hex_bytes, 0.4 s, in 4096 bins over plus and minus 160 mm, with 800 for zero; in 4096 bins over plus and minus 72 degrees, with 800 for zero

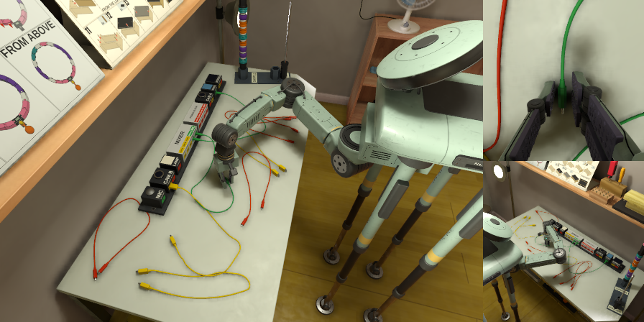R -63 965 784, 0 100 0, -92 -1 -40, 22. Base. Camera 984, 0 73 68, 100 1 0

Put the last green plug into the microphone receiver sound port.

800800800800800800FFF800800800
